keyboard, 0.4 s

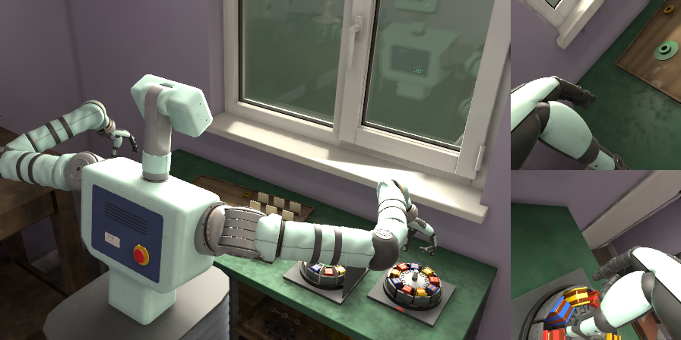R 474 908 1172, -1 100 -4, 97 0 -26, 43, tips 13 5 106, 15 76 107, 4 45 89. L -429 812 1550, 0 100 0, -58 0 -82, 81, tips 13 10 103, 18 -89 104, 3 -90 105. Base. Camera 1782, 1 49 87, 100 -1 0

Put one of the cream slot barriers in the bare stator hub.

R> z37 thumb 0 -4 -1 index 1 3 -1 middle 2 20 3
